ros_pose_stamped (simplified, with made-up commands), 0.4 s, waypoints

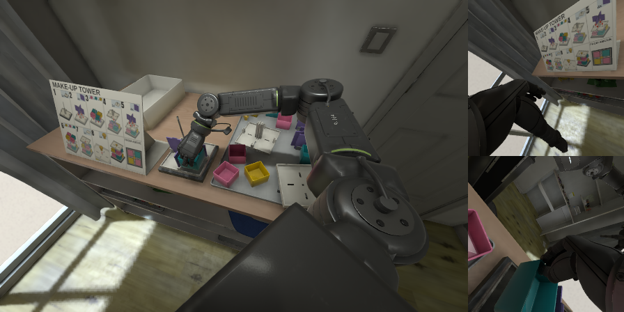R 473 -137 104, 27 24 -93, -55 83 5, 0, tips 12 35 104, 20 43 105, 5 45 105, -9 36 47, -18 35 43. L 504 264 248, 0 0 -100, -100 0 0, 81, tips 13 10 103, 18 -89 104, 3 -90 105, -11 -90 102, -24 -88 86. Base. Head -38 49. Camera 115 -48 526, 52 -40 -76, -61 -79 0
right_pose: {position: {x: 0.4732, y: -0.1369, z: 0.1037}, orientation: {x: -0.277, y: 0.944, z: 0.077, w: 0.164}}
right_gripper: {position: 0.0000}
right_thumb: {thumb_x: 0.0119, thumb_y: 0.0350, thumb_z: 0.1035}
right_index: {index_x: 0.0201, index_y: 0.0433, index_z: 0.1051}
right_middle: {middle_x: 0.0048, middle_y: 0.0446, middle_z: 0.1046}
right_ring: {ring_x: -0.0087, ring_y: 0.0359, ring_z: 0.0467}
right_little: {little_x: -0.0184, little_y: 0.0354, little_z: 0.0430}
left_pose: {position: {x: 0.5036, y: 0.2640, z: 0.2479}, orientation: {x: 0.707, y: -0.707, z: -0.001, w: 0.000}}
left_gripper: {position: 0.0806}
left_thumb: {thumb_x: 0.0127, thumb_y: 0.0103, thumb_z: 0.1033}
left_index: {index_x: 0.0178, index_y: -0.0890, index_z: 0.1043}
left_middle: {middle_x: 0.0033, middle_y: -0.0895, middle_z: 0.1053}
left_ring: {ring_x: -0.0106, ring_y: -0.0901, ring_z: 0.1021}
left_little: {little_x: -0.0237, little_y: -0.0879, little_z: 0.0857}
base: {forward: 0.0000, left: 0.0000, turn_left: 0.000}
head: {pan: -0.662, tilt: 0.854}

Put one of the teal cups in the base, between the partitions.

right_pose: {position: {x: 0.4793, y: -0.1380, z: 0.0851}, orientation: {x: -0.274, y: 0.944, z: 0.078, w: 0.166}}
right_thumb: {thumb_x: 0.0209, thumb_y: 0.0751, thumb_z: 0.0735}
right_index: {index_x: 0.0142, index_y: 0.0220, index_z: 0.0922}
right_middle: {middle_x: 0.0028, middle_y: 0.0236, middle_z: 0.0904}
right_ring: {ring_x: -0.0088, ring_y: 0.0361, ring_z: 0.0463}
right_little: {little_x: -0.0180, little_y: 0.0349, little_z: 0.0430}
left_pose: {position: {x: 0.5035, y: 0.2640, z: 0.2477}, orientation: {x: 0.707, y: -0.707, z: -0.001, w: 0.000}}
base: {forward: 0.0000, left: 0.0001, turn_left: 0.000}
head: {pan: -0.660, tilt: 0.853}
